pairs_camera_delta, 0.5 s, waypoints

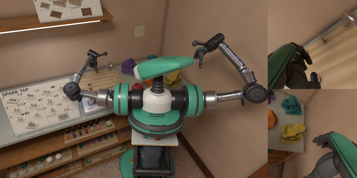R 422 -179 1021, 0 75 66, 3 -66 75, 96, tips 15 -12 123, 21 106 124, 4 106 125, -13 107 122, -28 104 102. L -332 -169 1333, 0 77 64, 44 57 -69, 10, tips 18 -30 107, 18 -66 108, 6 -44 74, -10 -40 66, -21 -39 60. Base. Camera 920, 0 -75 -66

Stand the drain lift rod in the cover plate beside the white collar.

R: position x=+0 y=+0 z=+0 rotation rx=-0.1 ry=+0.0 rz=+0.0 thumb thumb_x=+0 thumb_y=+0 thumb_z=+0 | L: position x=-28 y=-67 z=+98 rotation rx=+0.7 ry=-3.0 rz=-2.8 grip=-1 thumb thumb_x=+0 thumb_y=+0 thumb_z=+0 index index_x=+0 index_y=+1 index_z=+0 middle middle_x=+1 middle_y=+0 middle_z=+0 ring ring_x=+0 ring_y=+0 ring_z=+0 little little_x=+0 little_y=+1 little_z=+0 | base forward=+0 left=+0 turn_left=+0.0
